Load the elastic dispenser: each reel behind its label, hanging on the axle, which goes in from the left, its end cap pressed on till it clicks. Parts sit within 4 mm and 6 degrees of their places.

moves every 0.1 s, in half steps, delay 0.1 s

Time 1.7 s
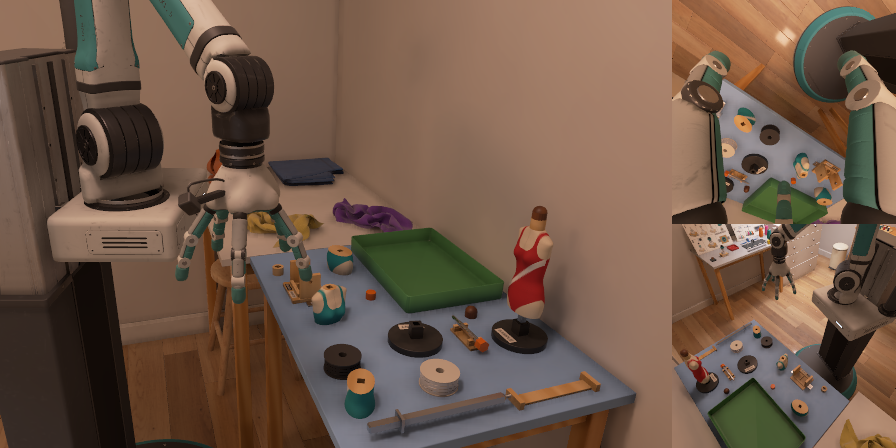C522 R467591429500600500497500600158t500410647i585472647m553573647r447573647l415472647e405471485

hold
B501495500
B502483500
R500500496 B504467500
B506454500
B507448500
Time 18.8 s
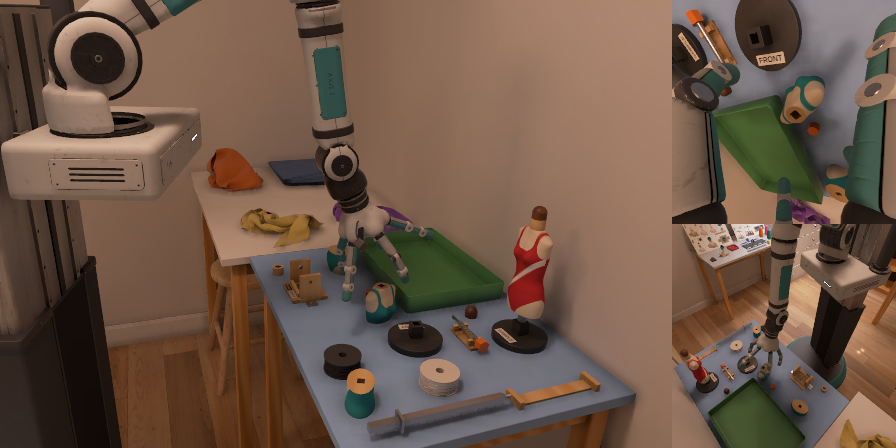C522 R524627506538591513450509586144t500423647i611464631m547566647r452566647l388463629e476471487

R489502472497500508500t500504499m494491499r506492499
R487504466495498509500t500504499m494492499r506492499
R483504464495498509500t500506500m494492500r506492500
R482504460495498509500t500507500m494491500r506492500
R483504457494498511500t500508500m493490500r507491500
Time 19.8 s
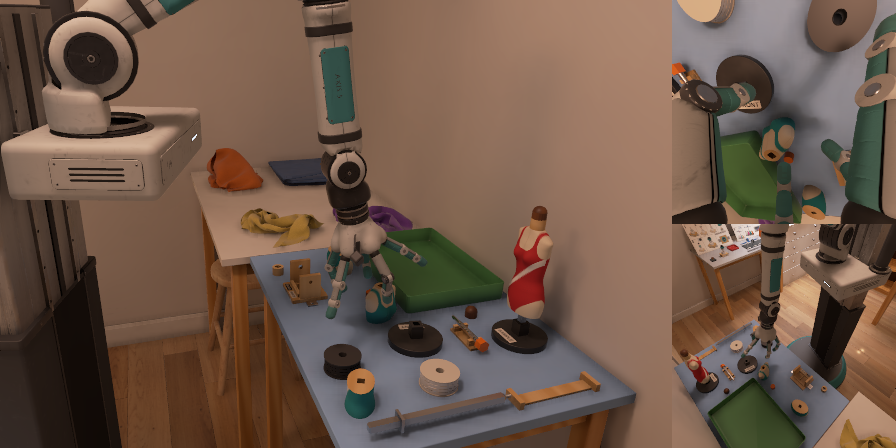C522 R516631488521598506446507584092t500443646i611464631m531542647r470542647l387463629e480470476

R481506454497500512500t500505500
R481506454497500512500t500502500m498498500r501498500
R481506454497500512500t500506499i500500499m496495499r504495499l503501503
R483506457498500510500t500500501i502499498m499500500r500499500l499500500
R484506461498498510500t500501500i504499497m501501500r499501500
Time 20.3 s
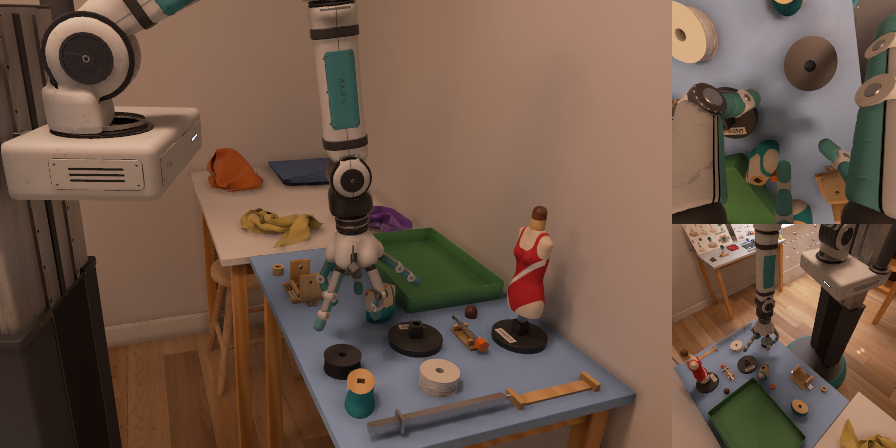C522 R511633476510599502445504583082t500450646i610464632m528539646r472539647l388464629e482471469

R486504465498498510500i503499497
R489502470497500508500i502499498
R489502476498500505500i501500499
R490502478500500504500
R492502482500500504500
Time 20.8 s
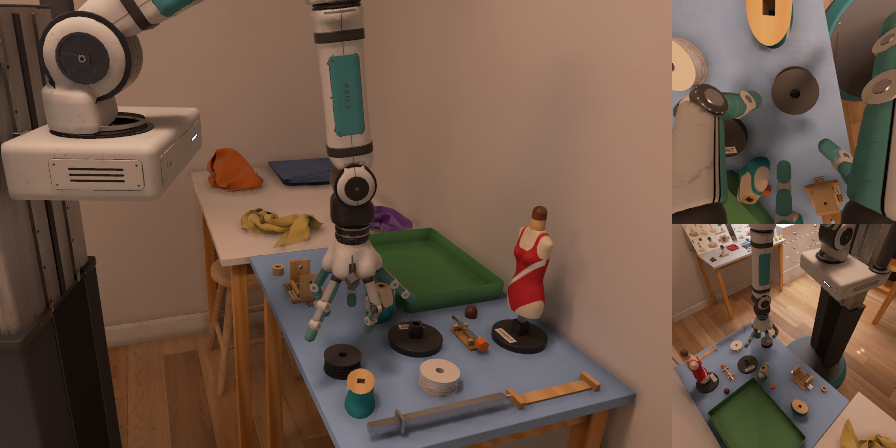C522 R508634468502600500444501583083t500451646i613463629m529540646r471540647l388464630e484472464

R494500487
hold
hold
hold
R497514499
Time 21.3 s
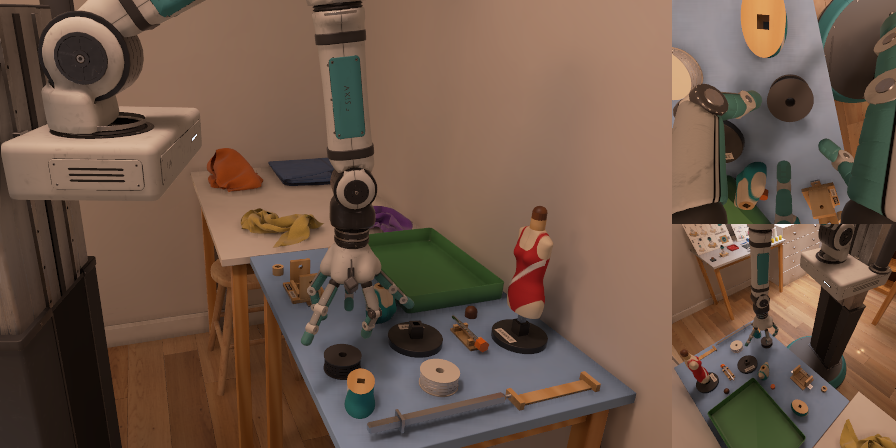C522 R507634465500600500444500583083t500451646i613464629m529540646r471540647l388464630e484472462

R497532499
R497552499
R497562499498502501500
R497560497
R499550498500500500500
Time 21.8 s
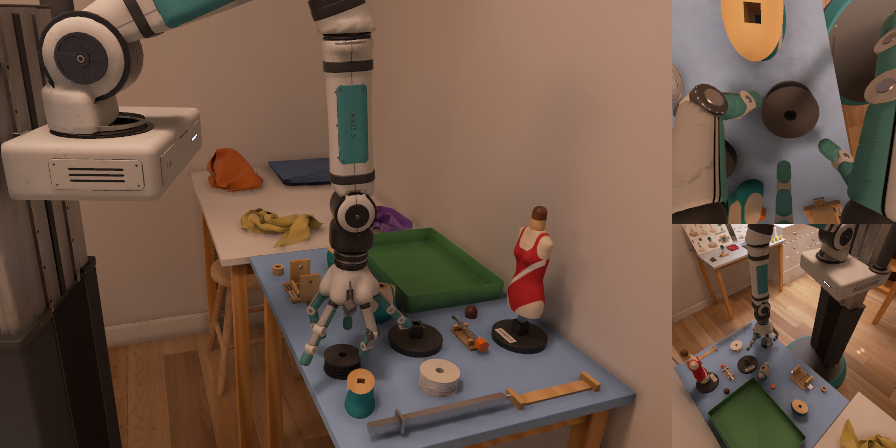C522 R506646465499600499444500583083t500451646i613464629m529540646r471540647l388464630e490482463

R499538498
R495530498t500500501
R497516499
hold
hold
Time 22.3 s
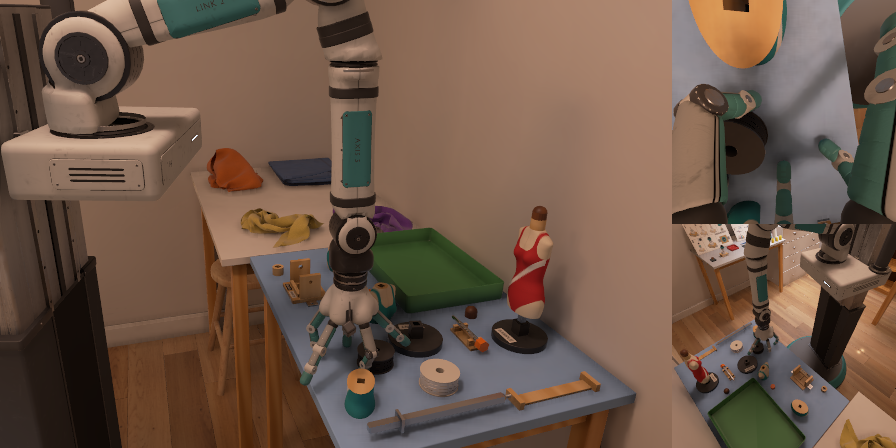C522 R506655465499600500444500583083t500450647i613464629m529540646r471540647l388464630e494491464

hold
R499482498
R499464498
R500442500500494500500
R505432502500486500500
R513444505500474500500
